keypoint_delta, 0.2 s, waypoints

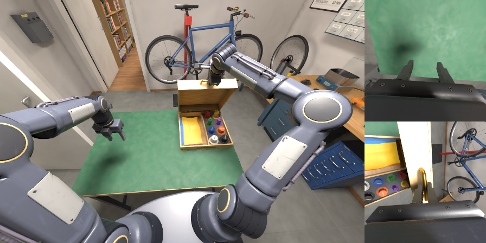R 146 349 614, -4 78 62, -5 -62 78, 10. L -336 524 355, -1 100 0, 100 1 6, 58. Base. Head -12 48. Camera 1597, 0 74 67, 100 0 0

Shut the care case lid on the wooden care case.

R503510473500503494500511489 L500500500 B500500500
